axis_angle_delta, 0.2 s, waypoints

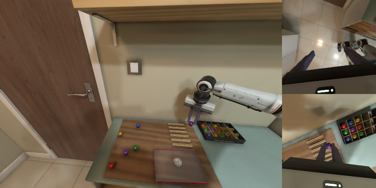R 428 -468 103, 8 -11 -99, -85 -53 -1, 21. L 271 400 196, 0 0 -100, 0 -100 0, 128. Base. Head -21 30. Camera 154 -33 529, 81 -31 -50, -36 -93 0

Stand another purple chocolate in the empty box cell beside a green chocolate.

right position: -2.9 -4.5 0.0; rotation: -0.79 0.48 -0.37 0.7; gripper: 2.0
base: 0.0 0.0 0.0
head: 0.1 0.1
